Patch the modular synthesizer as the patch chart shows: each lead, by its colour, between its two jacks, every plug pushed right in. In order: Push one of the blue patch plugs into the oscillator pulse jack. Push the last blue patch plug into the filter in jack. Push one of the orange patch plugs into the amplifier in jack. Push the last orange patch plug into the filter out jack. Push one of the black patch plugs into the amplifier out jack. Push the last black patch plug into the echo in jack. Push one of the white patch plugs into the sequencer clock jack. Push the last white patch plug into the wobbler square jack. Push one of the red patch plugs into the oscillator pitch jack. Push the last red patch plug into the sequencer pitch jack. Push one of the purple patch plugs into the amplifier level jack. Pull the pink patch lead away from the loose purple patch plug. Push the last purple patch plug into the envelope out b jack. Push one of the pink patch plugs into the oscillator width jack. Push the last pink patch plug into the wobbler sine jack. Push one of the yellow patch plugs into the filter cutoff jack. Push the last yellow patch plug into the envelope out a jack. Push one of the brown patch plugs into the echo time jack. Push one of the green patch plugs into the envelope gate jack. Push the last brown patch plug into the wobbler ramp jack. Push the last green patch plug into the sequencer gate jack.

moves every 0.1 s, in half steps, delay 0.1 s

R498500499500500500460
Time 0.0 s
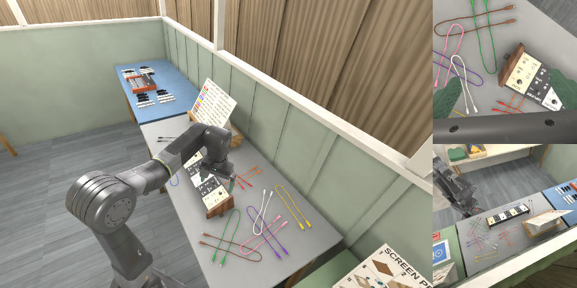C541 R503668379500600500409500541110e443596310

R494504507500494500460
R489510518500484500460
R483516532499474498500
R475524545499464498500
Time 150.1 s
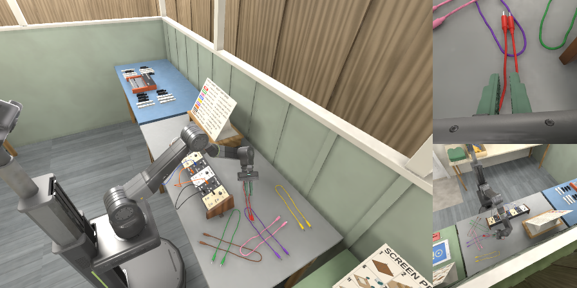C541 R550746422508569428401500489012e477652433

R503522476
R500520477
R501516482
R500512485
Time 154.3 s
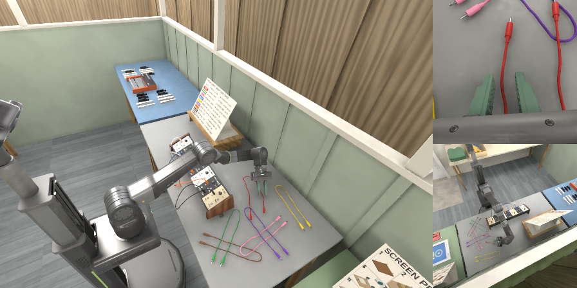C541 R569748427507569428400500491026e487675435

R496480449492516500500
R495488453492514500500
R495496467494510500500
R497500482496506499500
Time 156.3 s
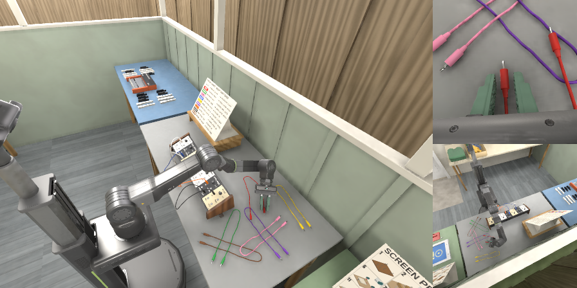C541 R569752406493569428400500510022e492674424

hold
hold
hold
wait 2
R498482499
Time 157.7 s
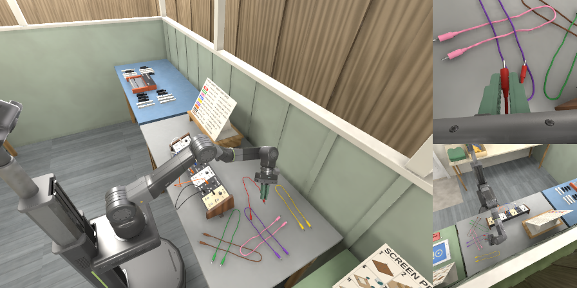C541 R564727408489575435410465474010e487657422

R466404511519450545500
R465402515520448541500
R462400523520448539500
R461404535521446535500
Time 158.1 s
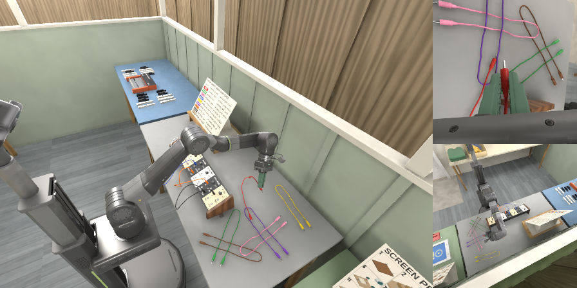C541 R557706411488580442442447438010e479642419

R461410549522444531500
R463418564524442525500
R465430581525442522500
R467442597527442516500
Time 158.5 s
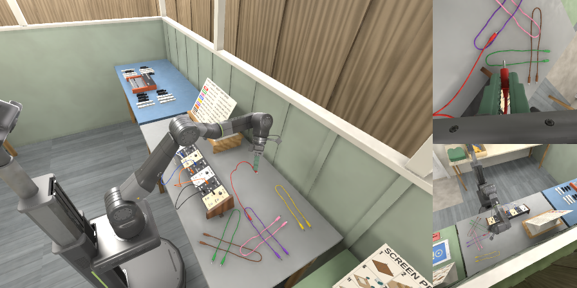C541 R549687423493587452487452414010e468631419

R469452610530442511500
R469458616532446505500
R471464619533454501500
R474466622533464495500
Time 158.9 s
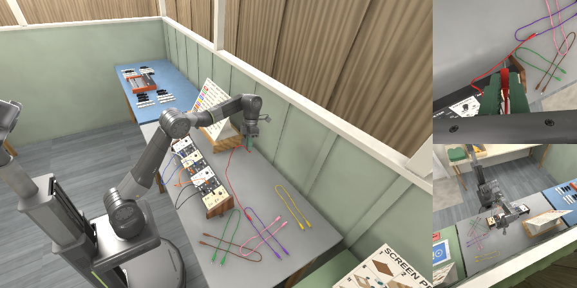C541 R542677448503596472528472408010e459625423

R476468622533472493500
R474468622536480491500
R475468620536488489500
R474468615536492491500
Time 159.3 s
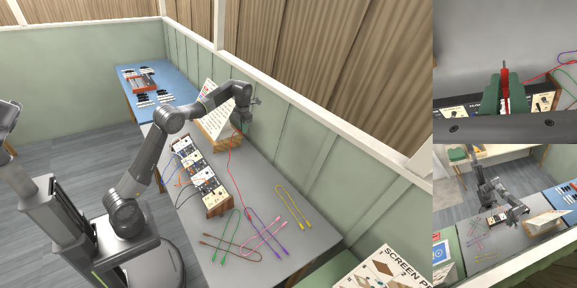C541 R537670475512599498546492411010e452623427

R473470609535496493500
R473474604533498495500
R468478599530500498500
R459488594528500504500
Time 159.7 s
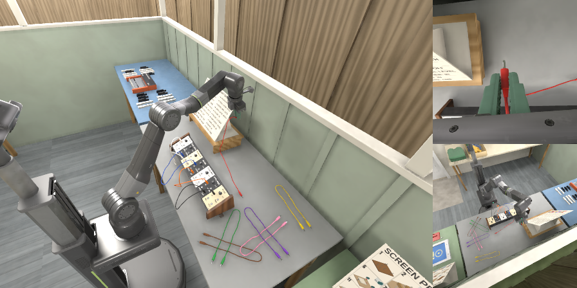C541 R531664499516596522549511414010e448622431

R447500585524500509500
R431518568516500517500
R420538548506498524500
R413556521496494530500
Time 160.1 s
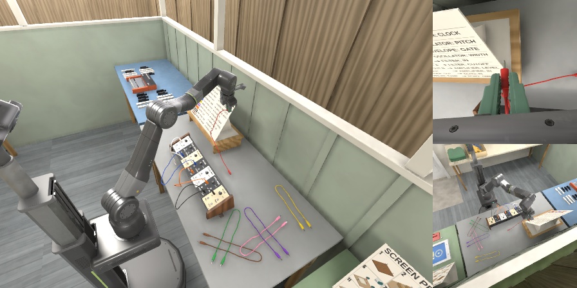C541 R518666517508593535548528417010e444622435

R407570497486492534500
R406576480482490534500
R405578467478488535500
R403576460475488537500
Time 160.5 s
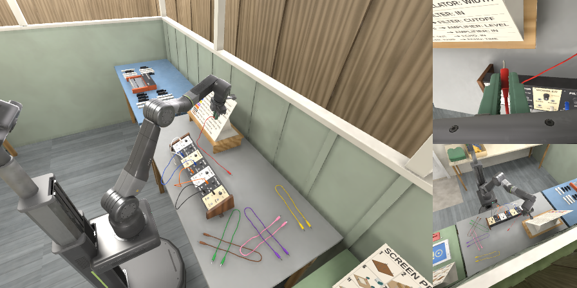C541 R495684515479595523546530417010e440622437

R400570457475490537500
R394558456474490532500
R388544454473490528500
R383536459474492520500
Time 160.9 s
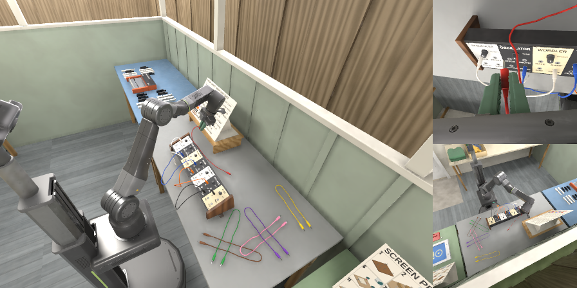C541 R475696508457590505545527415010e438621438

R385534465473496509500
R397542475474498490500
R417556485477500477500
R452566495486500477500
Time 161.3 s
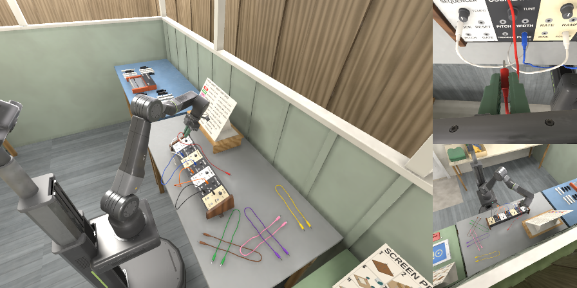C541 R451706502457589487547510412010e428618439

R486570504492500483500
R509564507
R517550507
R515538504
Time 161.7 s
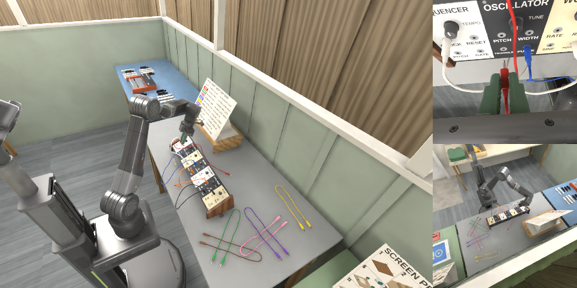C541 R449720503466592481548500412010e424621444

R510526503
R502512501
hold
hold
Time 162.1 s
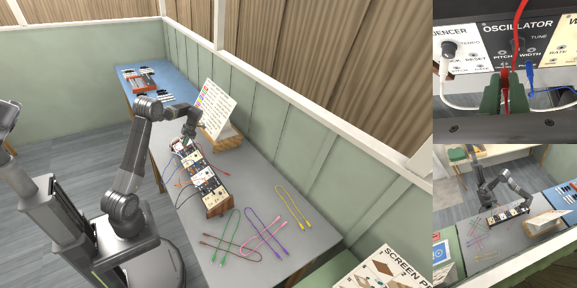C541 R451725504466592482548500412010e426624447

hold
R501498498
R502500501
R503504503
R504506501
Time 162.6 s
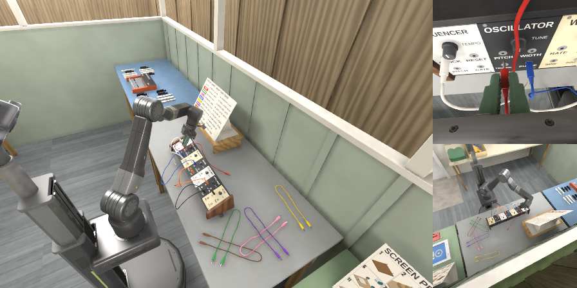C541 R451726504466592482548500412010e426624448

R502508499
R502508499
R504508501
R504508501
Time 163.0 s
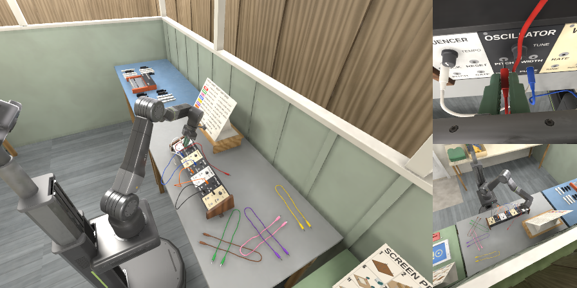C541 R452728505466592482548500412010e427626449

R502508499
R504510499
R504514501
R504514501
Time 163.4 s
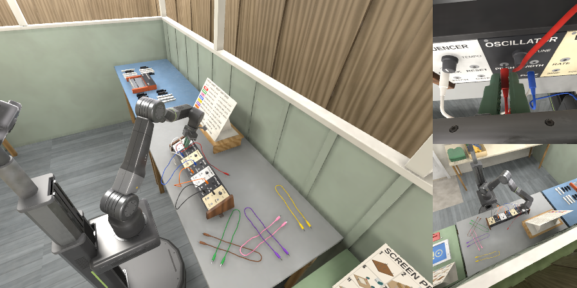C541 R452730505465592482548500412010e428627450

R504514501
R506518502
hold
hold
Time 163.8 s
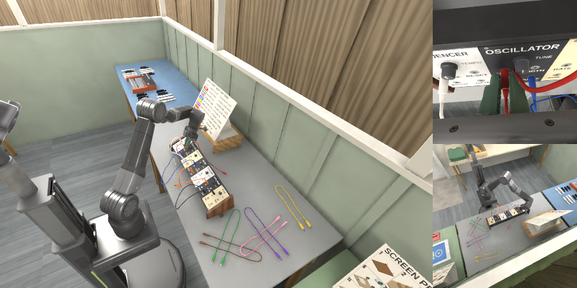C541 R453731505465592481548500412010e429628451

hold
hold
hold
R501504498
R499498498501500498510
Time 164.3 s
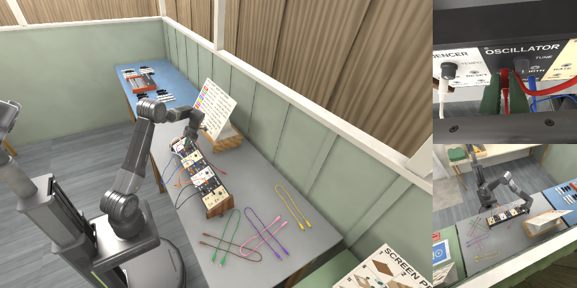C541 R453731505465592481548500412010e429628451

R499498498501500498508
hold
hold
hold
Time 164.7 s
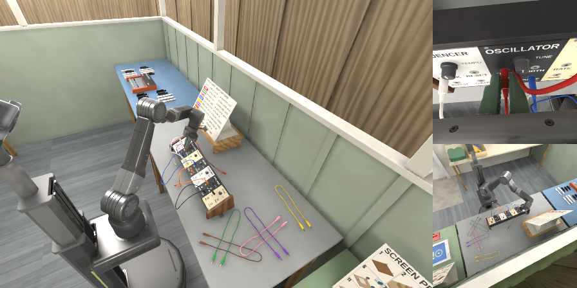C541 R453731506466592481548500412015e428628451

hold
R501494496
R504482499
R510468503
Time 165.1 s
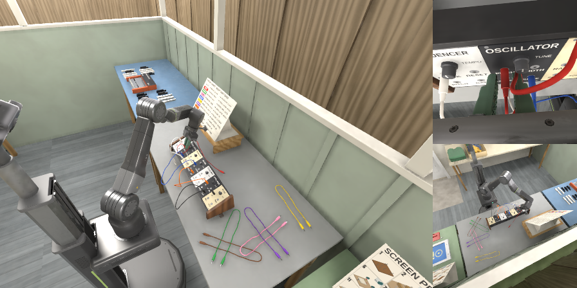C541 R453730505466592481548500412018e428628451

R513452506
R513436506
R506418500
R502404492498502499508
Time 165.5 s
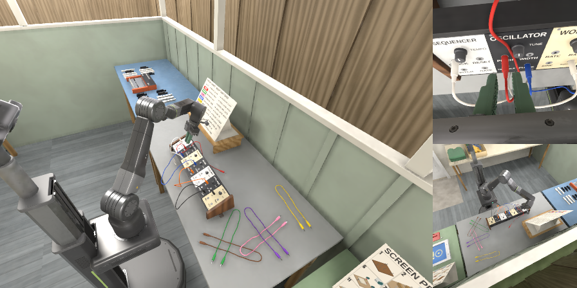C541 R456719507466592482548500412018e428626448

R513402477494510490500
R532410461489520480500
R554432442484530468500
R573458431482540462500
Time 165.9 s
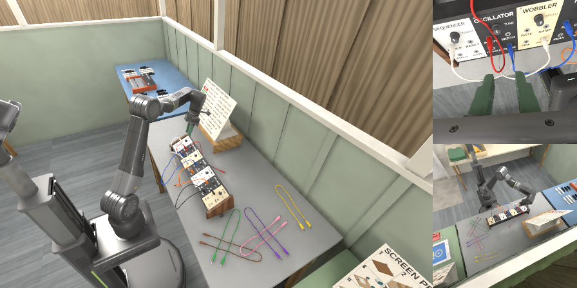C541 R463697499477595479534487407026e425617438

R583482426483544458500
R590502426485546458500
R591526436492544462500
R589548448499538466500
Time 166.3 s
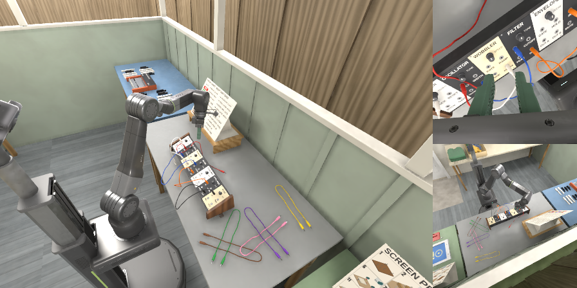C541 R479696486495596473499473404026e426613433

R582566461504534472500
R577576470509530476500
R572584474512526479500
R567586475514524481500
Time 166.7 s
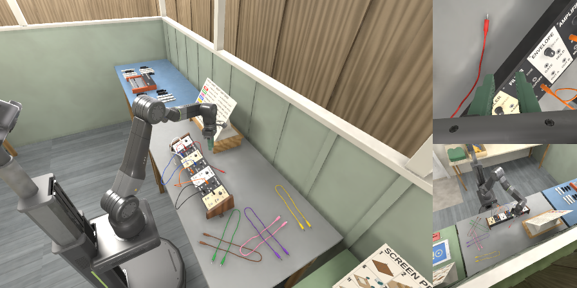C541 R497711478508597477470480407026e433615432

R561588476515522483500
R554586478516520486500
R543580481515518490500
R532572484512514493500
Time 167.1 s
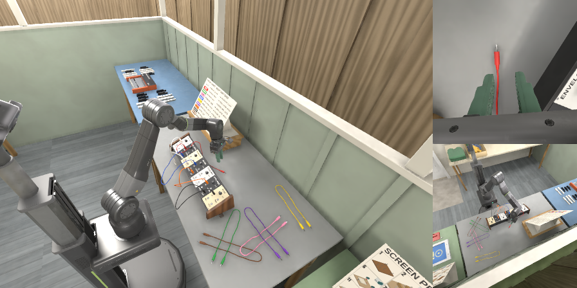C541 R511731473516598486452496412026e443621434

R520562487508510494500
R513552489
R506538493502502499500
R503528497
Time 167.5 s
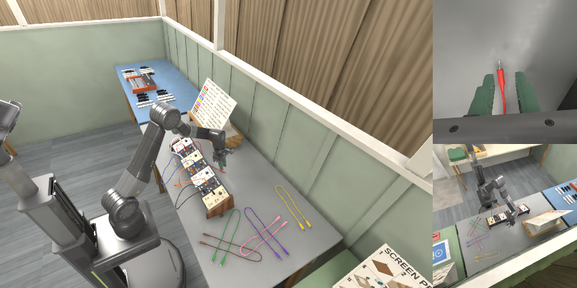C541 R515742471518598489448500415026e447625436

R501514498
hold
hold
R496512505505496512495
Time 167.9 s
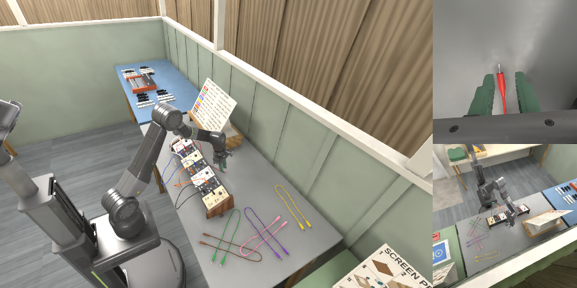C541 R515745471518598489447500415026e448627437

R494526513513492520500
R497530512512494518500
R496524505
R496518501501498502500
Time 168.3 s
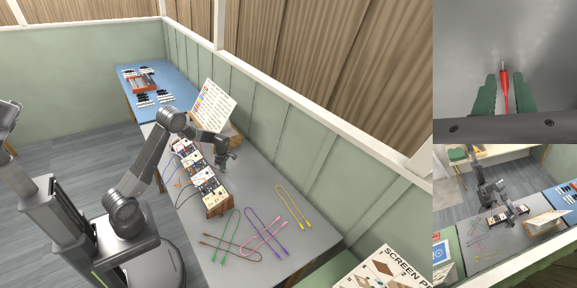C541 R514751473507600496451500413021e452630437

R496512501
R498506499502500501500
R499502498502500501479
R499500498500500500500
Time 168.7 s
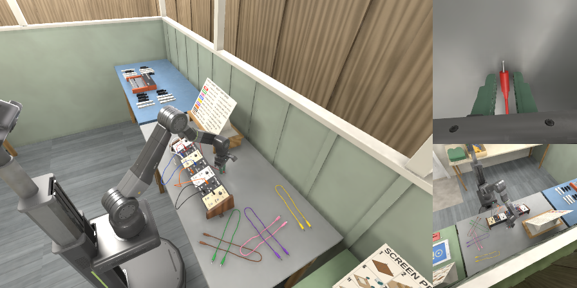C541 R514753474506600497451500413021e453631438

hold
hold
R501498498
hold
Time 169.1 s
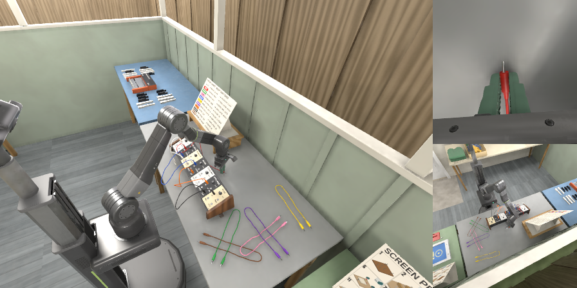C541 R514753474506600497451500413010e453632439

hold
hold
R499482498
R499466498
R499446498498500501500
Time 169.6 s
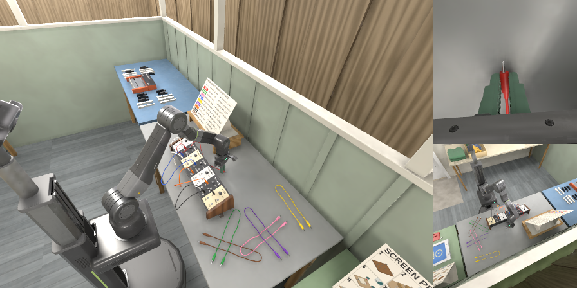C541 R514751474506600497451500413010e453631438

R499430498495500503500
R491410493493498504500
R485396487489496503500
R481382486490494499500
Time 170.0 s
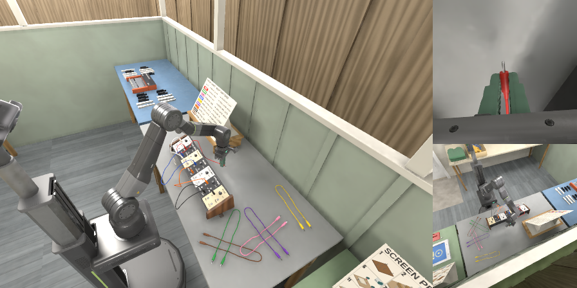C541 R513734473504600492452495412010e449625434

R480378488492494498500
R480374488493494496500
R478376490495494496500
R473376492495494495500
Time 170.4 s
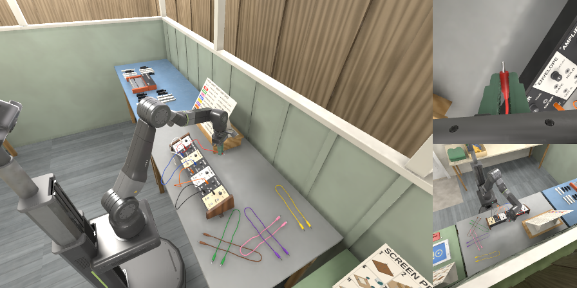C541 R509707471507599487456491411010e439615426

R471376494498496493500
R466378495500496492500
R464378494502494492500
R458382494502494492500
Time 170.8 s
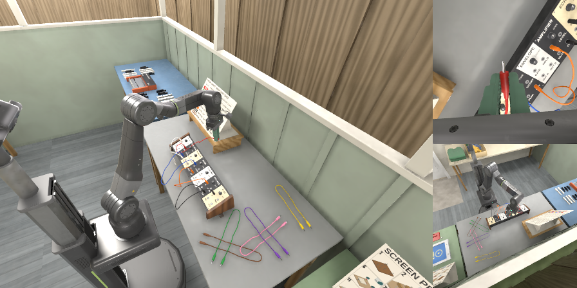C541 R502680470514598487459493409010e428607418

R452386495504494495500
R438392497503492497500
R425398500504490499500
R410408502506490502500
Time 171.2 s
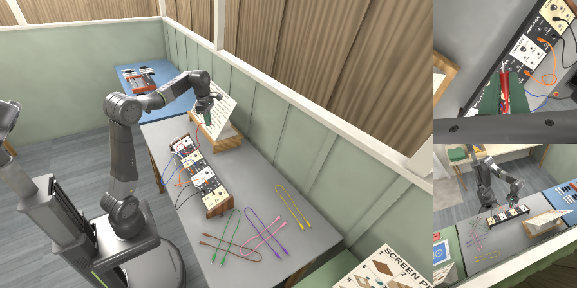C541 R490656469518598490464497407010e418601409

R402420501505490505500
R393432505504488507500
R388442508506484510500
R380454512504482514500
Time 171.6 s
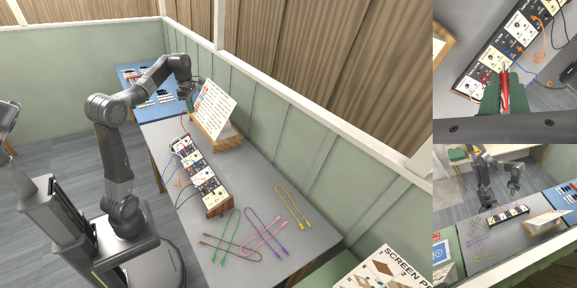C541 R468639471516599495473500404010e408598400

R376468519503482518500
R374488527501480519500
R374506533501480519500
R377524538498480520500
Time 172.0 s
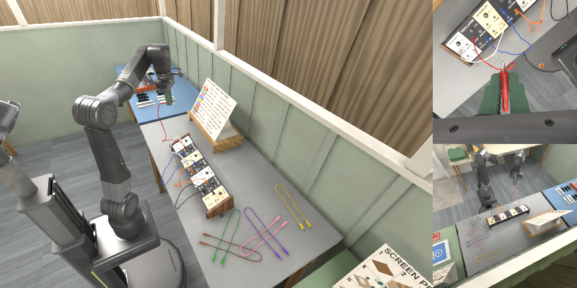C541 R441633475505600499487499401010e402596394

R382536542495480519500
R389548548493482519500
R398560552493484517500
R414574555492486512500
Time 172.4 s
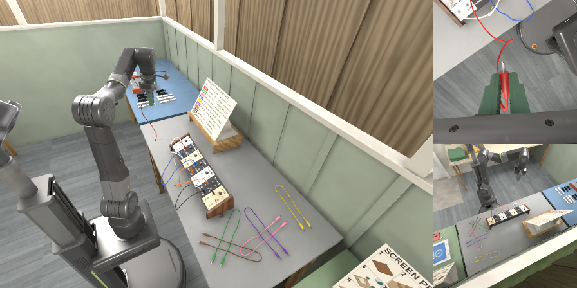C541 R416642485493600494502494400010e400597398

R431586560493490509500
R451598563495492505500
R468604564494494500500
R480608565496496499500
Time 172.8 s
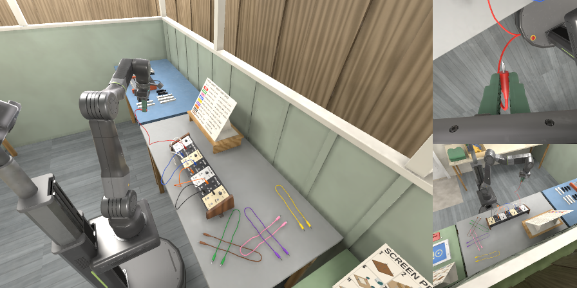C541 R402661498489599488510489401010e397600411

R486608565499498496500
R493608562502498494500
R497608562502496494500
R499610562504496493500
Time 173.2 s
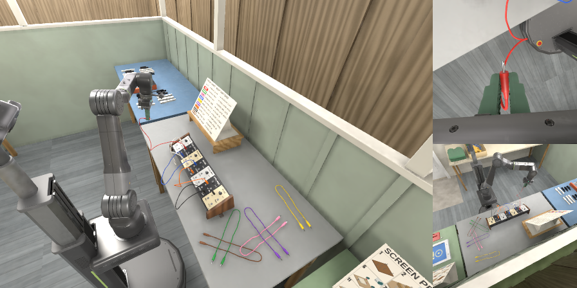C541 R399688515493599486513487402010e394609433

R504612561507496491500
R511612557507496491500
R520612555505496491500
R530612550505494489500
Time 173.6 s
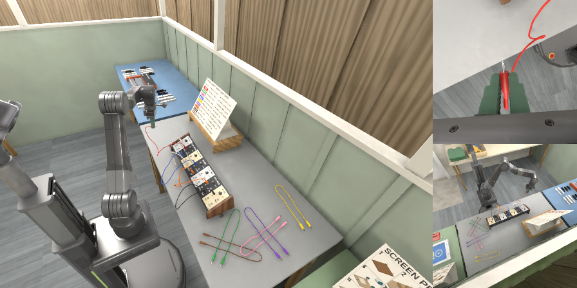C541 R401709526499599488514489402010e393617444

R536610548507494490500
R540604542508494492500
R539596540510494493500
R534584535512492495500
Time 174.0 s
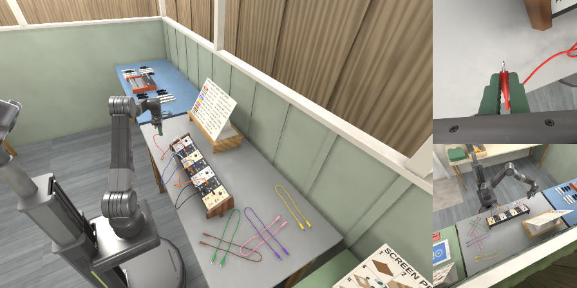C541 R408733537506600492518492402010e393630458

R529572529511492499500
R525560522510494503500
R519550514510496503500
R511536505
